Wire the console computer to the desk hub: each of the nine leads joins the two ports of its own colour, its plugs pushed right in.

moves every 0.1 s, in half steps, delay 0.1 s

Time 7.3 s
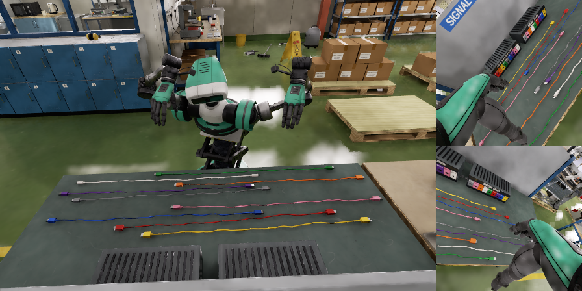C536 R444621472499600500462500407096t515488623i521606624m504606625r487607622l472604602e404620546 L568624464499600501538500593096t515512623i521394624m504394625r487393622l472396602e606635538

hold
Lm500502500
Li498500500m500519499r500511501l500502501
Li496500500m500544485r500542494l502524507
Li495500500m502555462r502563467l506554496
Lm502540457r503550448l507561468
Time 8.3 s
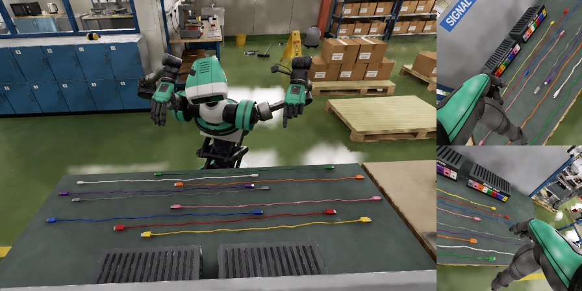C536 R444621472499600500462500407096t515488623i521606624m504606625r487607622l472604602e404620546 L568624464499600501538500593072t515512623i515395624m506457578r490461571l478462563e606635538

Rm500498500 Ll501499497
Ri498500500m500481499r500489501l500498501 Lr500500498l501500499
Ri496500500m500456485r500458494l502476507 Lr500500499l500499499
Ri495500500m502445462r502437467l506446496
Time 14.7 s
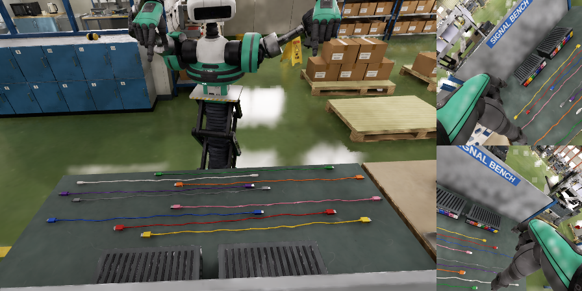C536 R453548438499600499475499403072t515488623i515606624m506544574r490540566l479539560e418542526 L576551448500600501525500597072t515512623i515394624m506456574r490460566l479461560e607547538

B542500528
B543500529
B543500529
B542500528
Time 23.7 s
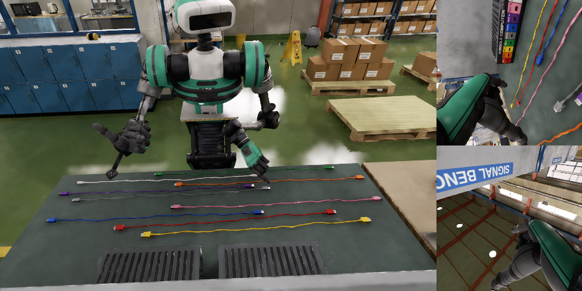C536 R431579363478426436594502465072t515488623i515606624m506544574r490540566l479539560e403644480 L542665429570571501498500600072t515512623i515394624m506456574r490460566l479461560e561654515

R326636529554518434500
R334636545551522436500
R343632561546526440500
R351626575543528446500
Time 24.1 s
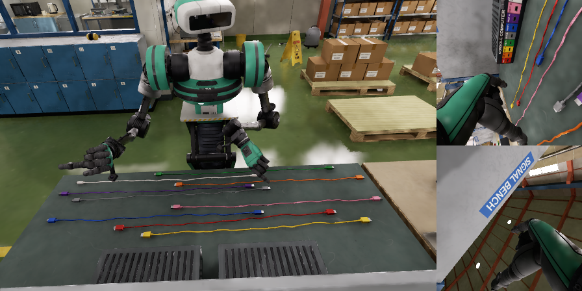C536 R398606369446467422584479451072t515488623i515606624m506544574r490540566l479539560e399649498 L542665429570571501498500600072t515512623i515394624m506456574r490460566l479461560e561654515

R362618587541530450500
R374608598540530454500
R387596605535532458500
R399582610532532463500
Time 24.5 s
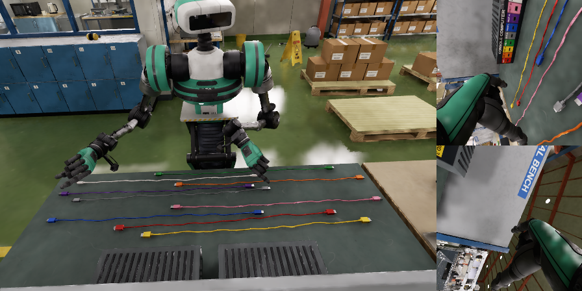C536 R368632389427513432562470428072t515488623i515606624m506544574r490540566l479539560e395648520 L542665429570571501498500600072t515512623i515394624m506456574r490460566l479461560e561654515

R411568611530530467500
R422554610530528470500
R435544606528528474500e490466566
R446534600525526477500e492464562
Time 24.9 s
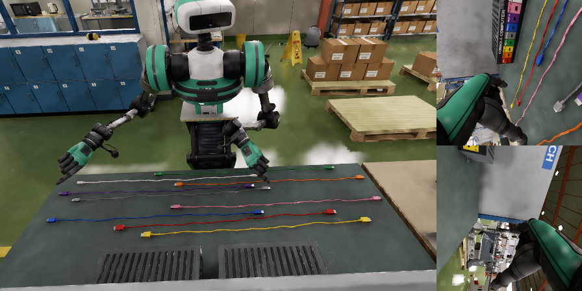C536 R348649417422547458535477409072t515488623i515606624m506544574r490540566l479539560e393640541 L542665430570571501498500600072t515512623i515394624m506456574r490460566l479461560e561654515

R456524594523526481500e492464553 L500500500
R464516588520524483500e493462548
R472510578518520485500e493462542
R477506569517518489500e494464536
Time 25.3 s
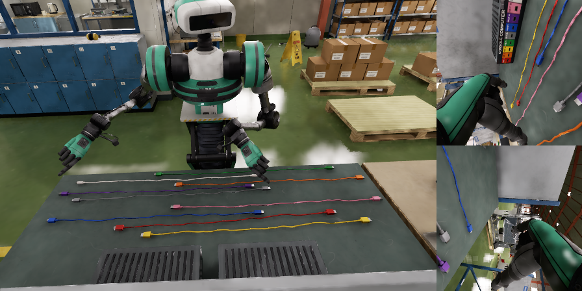C536 R341653435424561476519486403072t515488623i515606624m506544574r490540566l479539560e392634550 L542665429570571501498500600072t515512623i515394624m506456574r490460566l479461560e561655515

R480502561515516490500e494468531
R485500554514514491500e493470526
R490498545512512493500e494472521
R493496535509510495500e496476517
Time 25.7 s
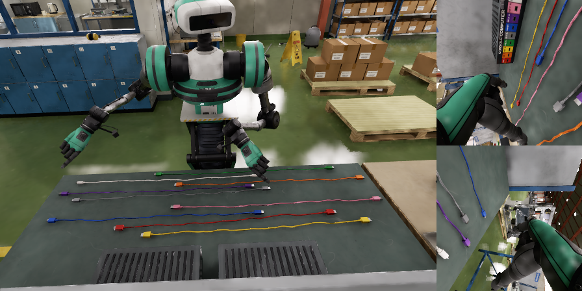C536 R337654449428569493506496400072t515488623i515606624m506544574r490540566l479539560e390625558 L542665430570571501498500600072t515512623i515394624m506456574r490460566l479461560e561655515

R495496528507508496500e497482513
R497498521505506496500e498486510
R497498513503504497500
R498498507
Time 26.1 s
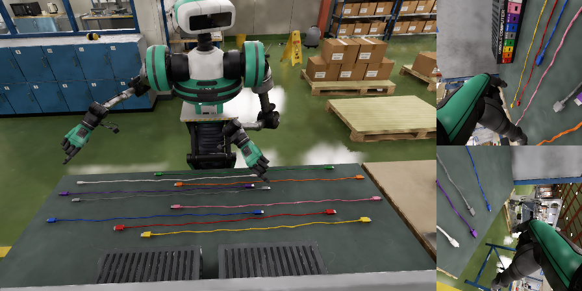C536 R336653454429571498502499400072t515488623i515606624m506544574r490540566l479539560e390622560 L542665430570571501498500600072t515512623i515394624m506456574r490460566l479461560e561654515

hold
hold
hold
R500524500t500505501i500496501e515520496 L492514522t500495501i500504501
R500550500t500510502i500490502e529540491 L483530545t500490502i500510502
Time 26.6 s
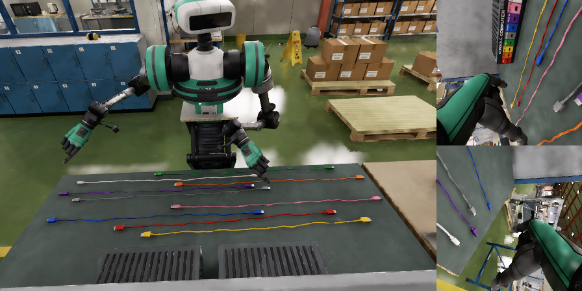C536 R336653455429571499501500400072t515488623i515606624m506544574r490540566l479539560e390621561 L542665429570571501498500600072t515512623i515394624m506456574r490460566l479461560e561654515

R500574500t500511501i500489501e535544489 L476544567499502498500t500489501i500511501
R498588501t500513500i500487500e531536490 L470552580t500487500i500513500
R500596500t500510500i500489500e528532487 L469558584t500490500i500511500
R501594502t500511500i500488500 L469562578t500489500i500512500
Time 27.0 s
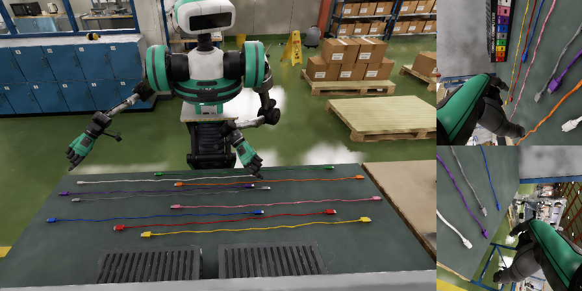C536 R336668454429571499501500400052t515501625i515592625m506544574r490540566l479539560e396630558 L537673443571571500499501600052t515499625i515408625m506456574r490460566l479461560e563653526

R500576500500500500500t500512500i500488500 L476554562t500488500i500512500
R502556499t500511500i500488500 L483542543t500489500i500512500
R502528499t500510500i500488500 L492524522t500490500i500512500
R500508500t500509500i500495500 Lt500491500i500505500
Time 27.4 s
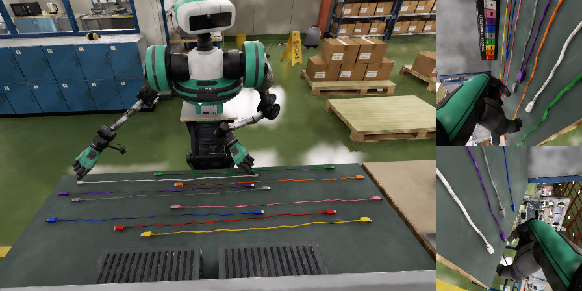C536 R336685454429571499501500400030t515515625i515577625m506544574r490540566l479539560e401635555 L532685456571570500499501600030t515485625i515423625m506456574r490460566l479461560e564650535

Rt500501500 Lt500496500
Rt501513497i501484496m500500499r500500498l500500499 Lt501487497i502516496m500500499r500500499l500500499
Rt500501500i500498500m500500501r500500499 Lt500499500i500502500m500500501r499500500
Rt500509498i500493498m500500499 Lt500490498i500509498m500500499r500500499
